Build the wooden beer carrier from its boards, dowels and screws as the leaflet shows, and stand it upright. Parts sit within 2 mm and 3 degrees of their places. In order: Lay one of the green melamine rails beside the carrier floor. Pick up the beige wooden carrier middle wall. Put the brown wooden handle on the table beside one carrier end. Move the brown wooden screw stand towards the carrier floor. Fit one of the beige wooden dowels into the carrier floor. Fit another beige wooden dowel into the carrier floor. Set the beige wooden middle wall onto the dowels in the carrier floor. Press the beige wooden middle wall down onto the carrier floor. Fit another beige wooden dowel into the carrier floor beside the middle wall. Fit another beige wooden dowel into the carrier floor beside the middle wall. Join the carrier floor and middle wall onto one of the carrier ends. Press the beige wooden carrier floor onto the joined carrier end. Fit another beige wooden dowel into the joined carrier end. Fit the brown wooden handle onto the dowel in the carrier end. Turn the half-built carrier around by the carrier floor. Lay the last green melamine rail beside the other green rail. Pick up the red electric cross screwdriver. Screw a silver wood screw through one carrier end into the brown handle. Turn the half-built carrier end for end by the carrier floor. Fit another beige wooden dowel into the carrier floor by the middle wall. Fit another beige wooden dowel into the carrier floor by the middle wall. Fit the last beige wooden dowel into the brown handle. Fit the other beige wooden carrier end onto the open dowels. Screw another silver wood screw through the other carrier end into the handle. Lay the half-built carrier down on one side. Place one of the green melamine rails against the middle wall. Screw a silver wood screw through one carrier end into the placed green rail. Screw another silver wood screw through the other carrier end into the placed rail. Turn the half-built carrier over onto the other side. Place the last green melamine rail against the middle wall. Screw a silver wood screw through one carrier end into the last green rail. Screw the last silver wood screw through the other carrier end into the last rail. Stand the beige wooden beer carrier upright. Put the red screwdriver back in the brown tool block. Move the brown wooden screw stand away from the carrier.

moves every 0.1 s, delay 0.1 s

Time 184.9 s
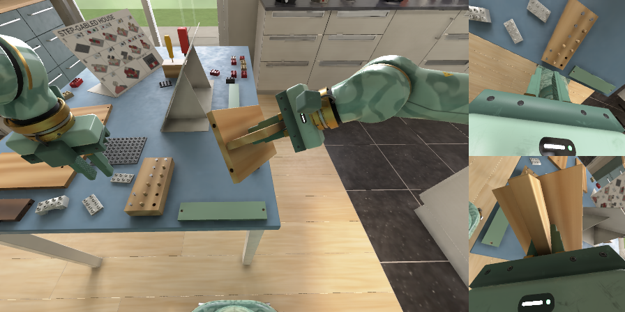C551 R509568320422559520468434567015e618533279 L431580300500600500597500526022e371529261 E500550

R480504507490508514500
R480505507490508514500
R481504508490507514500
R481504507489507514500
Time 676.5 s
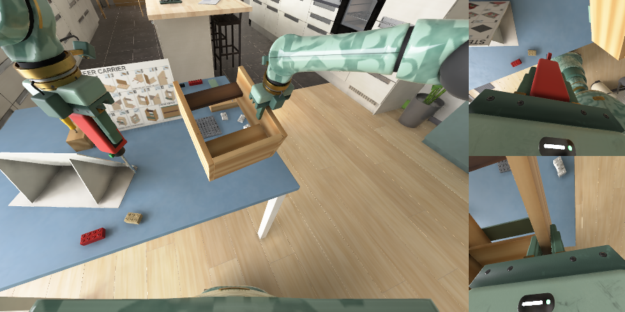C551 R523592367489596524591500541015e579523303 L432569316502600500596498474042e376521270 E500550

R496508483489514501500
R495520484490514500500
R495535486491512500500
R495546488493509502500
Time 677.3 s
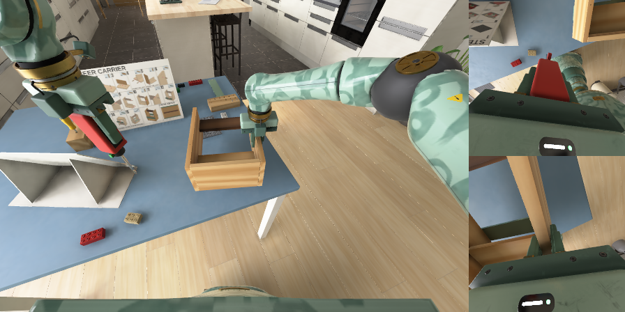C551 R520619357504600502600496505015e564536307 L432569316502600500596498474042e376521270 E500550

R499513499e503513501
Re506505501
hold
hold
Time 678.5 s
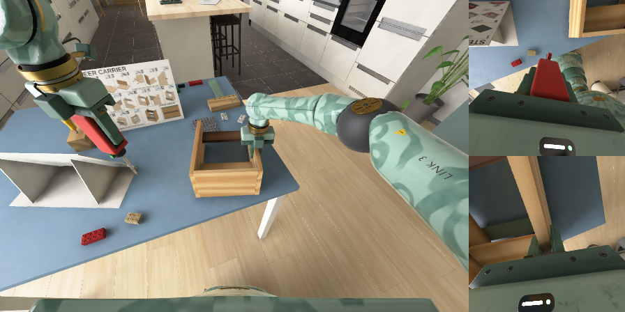C551 R520634359499600494600501505015e558551306 L432570317502600500596498474042e376522270 E500550

hold
hold
R499507499499499504522
hold
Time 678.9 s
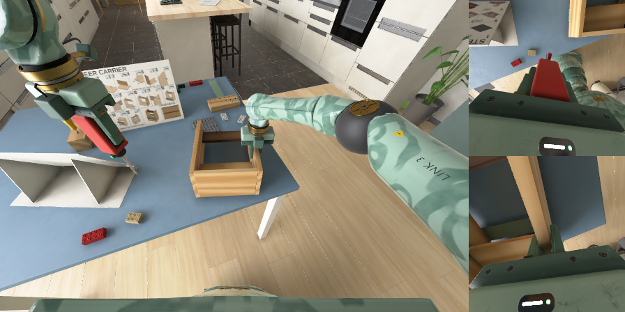C551 R520634359500600494600501505015e557551307 L432570317502600500596498474042e376522271 E500550

R500505499500500503500
hold
R500497499
R500487500
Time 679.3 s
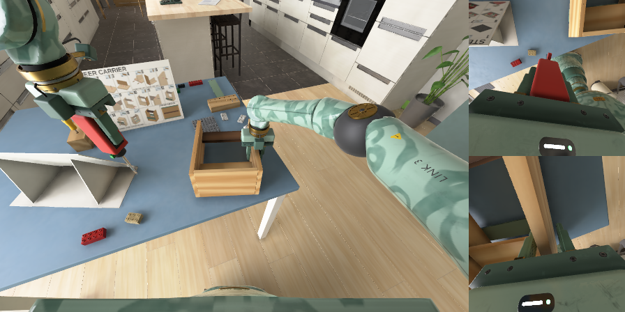C551 R520636359497600493600503505037e558553306 L432570317502600500596498474042e376522271 E500550

R500476501
R501468502
R501465501
R503463499500499500500e510473502
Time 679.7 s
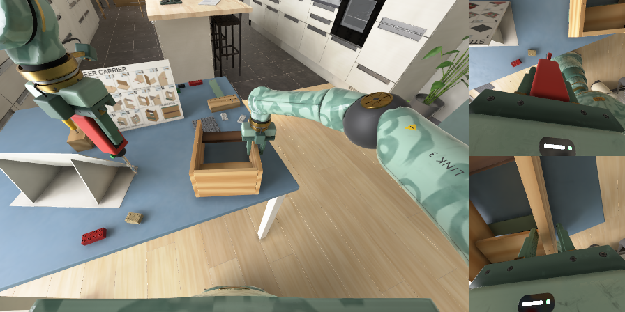C551 R520628359497600493600504505037e561547307 L432570317502600500596498474042e376522271 E500550

R507461495500497500500
R519463485500492500500
R530467475501487500500
R536470469501484500500
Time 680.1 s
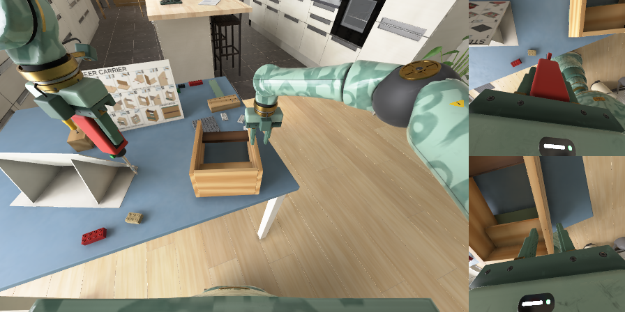C551 R525610356497600494599504513037e576532306 L432570317502600500596498474042e376522271 E500550

R537472467501484500500
R537472467500484500500
R537472468500484500500
R537472468500484500500
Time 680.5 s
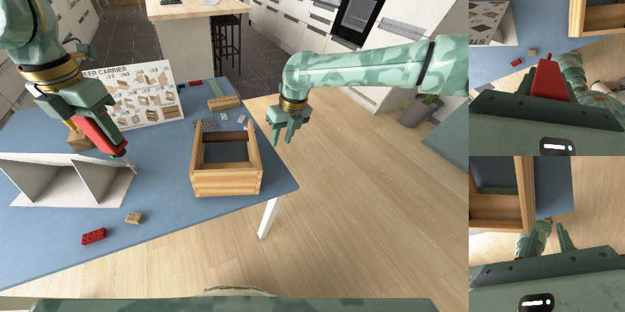C551 R538600344498600497594503533037e592524300 L432570317502600500596498474042e376522271 E500550

R538471467501483499500e541483469
R538471467501483499500
R537472468500484499500
R537473469500484499500
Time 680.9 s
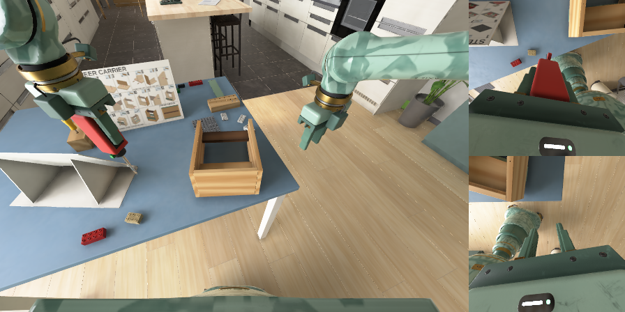C551 R556586330499600499582502557037e614517283 L432570317502600500596498474042e376522271 E500550

R535474470500485499500
R529478474500487499500
R522484481500490499500
R512491490
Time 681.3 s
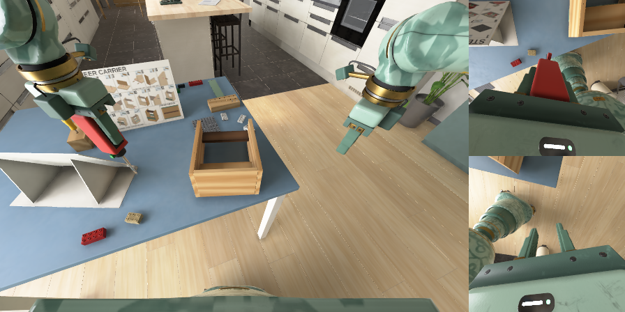C551 R568577319499600501570500571037e623517272 L432570317502600500596498474042e376522271 E500550

R504497496499498499500
R501500499
hold
hold
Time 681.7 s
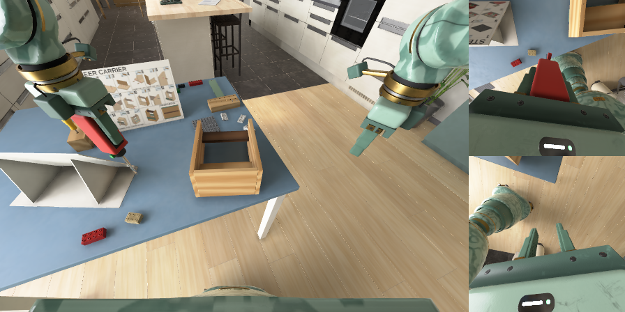C551 R571575317500600500567500575037e625517268 L432570317502600500596498474042e376522271 E500550

hold
B500499501
B500494503
B501486506
B501478510
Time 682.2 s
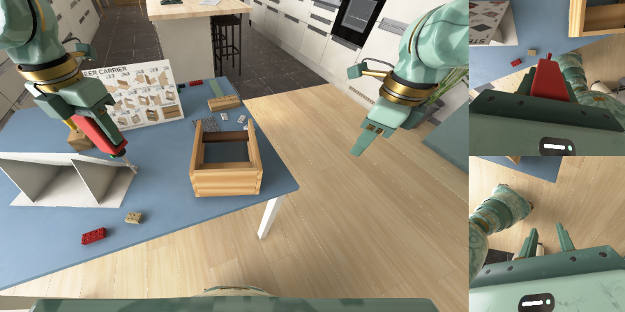C551 R571575317500600500567500575037e626517268 L432570317502600500596498474042e377522271 E500550

B502471514
B502465517
B503459519
B503453522
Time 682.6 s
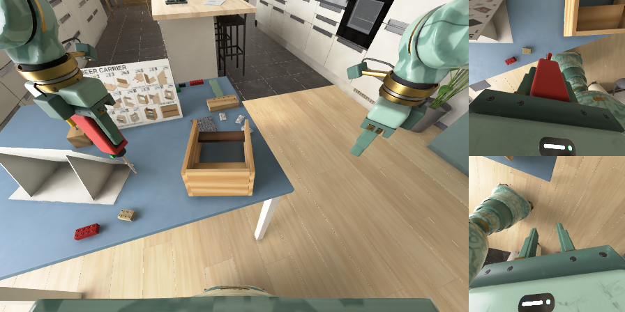C551 R571575317500600500567500575037e626517268 L432570317502600500596498474042e376522271 E500550

B503448525
B504445526
B504442527
B504439529
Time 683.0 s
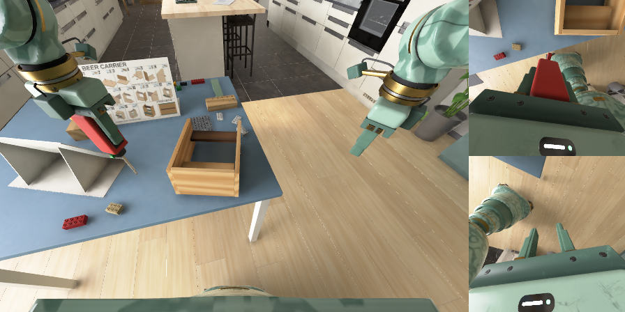C551 R571575317500600500567500575037e628517270 L432569317502600500596498474042e379522270 E500550

B504438529
B505438529
B505439529
B504441527
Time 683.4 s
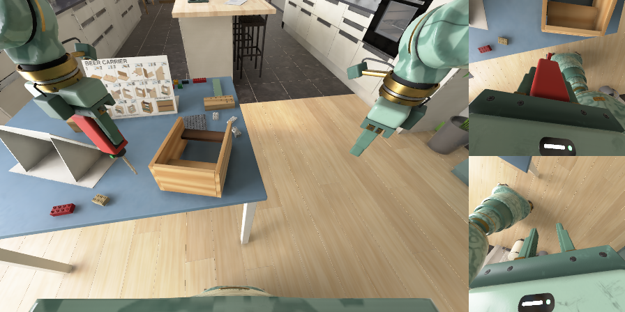C551 R571575317500600500567500575037e628517270 L432569317502600500596498474042e378522270 E500550

B503444526
B503448525
B503452522
B503457520
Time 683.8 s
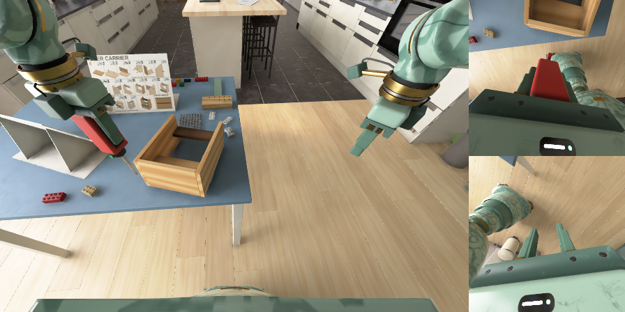C551 R571575317500600500567500575037e627517270 L432569317502600500596498474042e378522270 E500550

B503464517
B502470514
B501478510
B501485507
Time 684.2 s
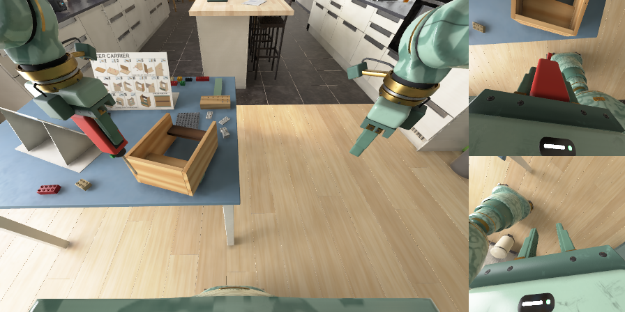C551 R571575317500600500567500575037e626517269 L432569317502600500596498474042e376522270 E500550

B500492504
B500496503
B500495507
B500490514
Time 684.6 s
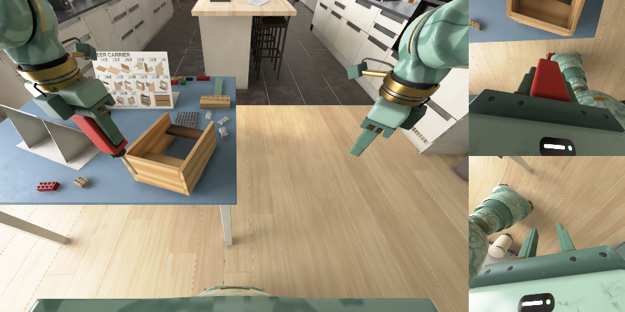C551 R571575317500600500567500575037e625517268 L432570317502600500596498474042e376522271 E500550

B500485521
B501480527
B501475534
B501471540
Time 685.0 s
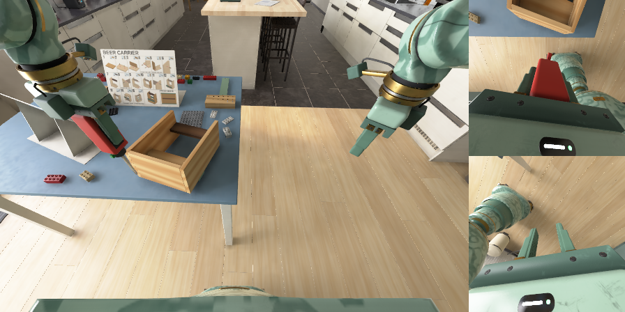C551 R571575317500600500567500575037e626517270 L432570317502600500596498474042e377522269 E500550

B501466546
B502462552
B502458557
B503454562
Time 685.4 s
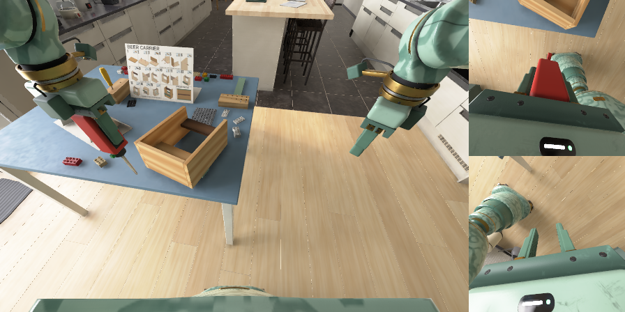C551 R571575317500600500567500575037e626517269 L432570317502600500596498474042e376522271 E500550

B503450567
B503447571
B503445574
B504443578
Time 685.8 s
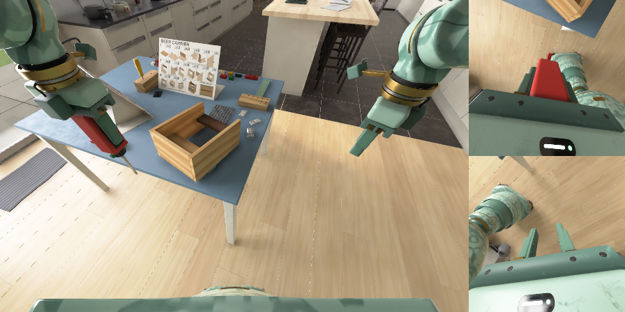C551 R571575317500600500567500575037e625517268 L432570317502600500596498474042e376522271 E500550

B505441580
B505439582
B505438584
B505438584
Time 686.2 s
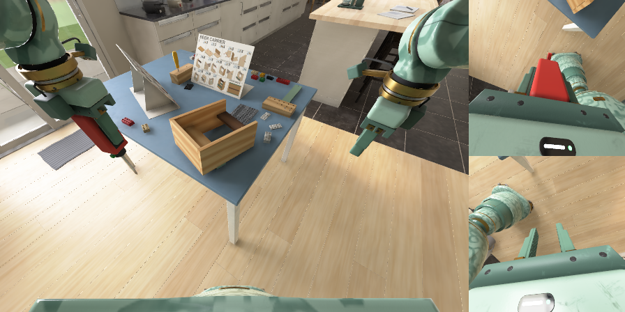C551 R571575317500600500567500575037e626517268 L432570317502600500596498474042e376522271 E500550

B505437585
B504438585
B504438585
B505439583
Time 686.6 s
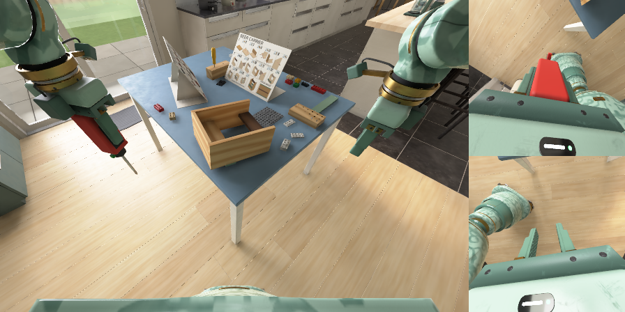C551 R571575317500600500567500575037e625517268 L432570317502600500596498474042e376522271 E500550

B505440581
B504442579
B504444575
B504446572
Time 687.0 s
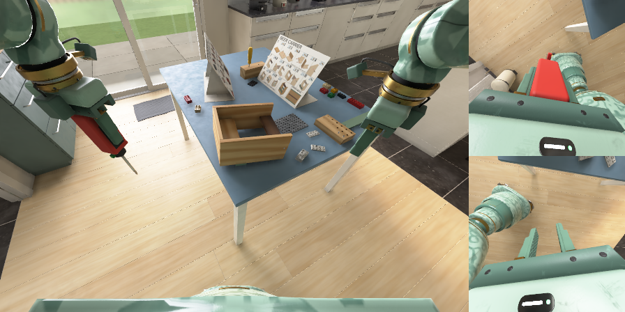C551 R571575317500600500567500575037e627517272 L432569317502600500596498474042e377522268 E500550

B503449569
B502453564
B502456560
B502460554
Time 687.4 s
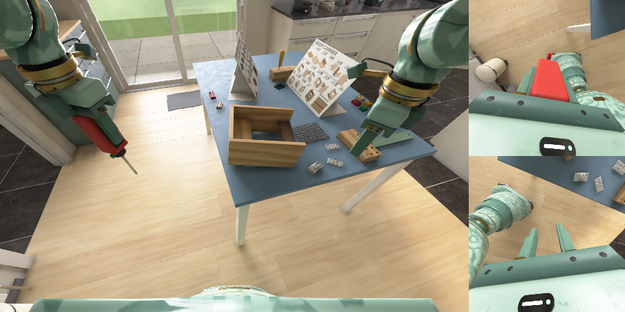C551 R571575317500600500567500575037e626517271 L432569317502600500596498474042e377522268 E500550

B502464549
B501468543
B501473537
B501478530
